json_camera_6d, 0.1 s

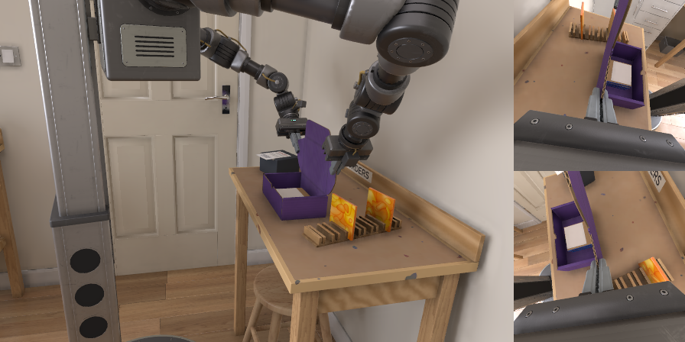R 211 -4 1002, -14 56 82, 98 -3 19, 2. L 145 -75 1275, 19 85 -50, -96 6 -26, 2. Base. Camera 1260, 4 -95 -31
{"right": {"position": [0.211, -0.004, 1.002], "rotation": [-0.130, -0.827, 0.547, 0.982, -0.031, 0.187], "gripper": 0.002}, "left": {"position": [0.145, -0.075, 1.275], "rotation": [0.194, -0.528, -0.827, -0.963, 0.058, -0.263], "gripper": 0.002}, "base": [0.000, 0.000, 0.000]}

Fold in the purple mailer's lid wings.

{"right": {"position": [0.205, -0.003, 1.002], "rotation": [-0.029, -0.828, 0.560, 0.998, 0.010, 0.065], "gripper": 0.003}, "left": {"position": [0.139, -0.075, 1.273], "rotation": [0.273, -0.537, -0.798, -0.919, 0.098, -0.381], "gripper": 0.003}, "base": [0.000, 0.000, 0.000]}
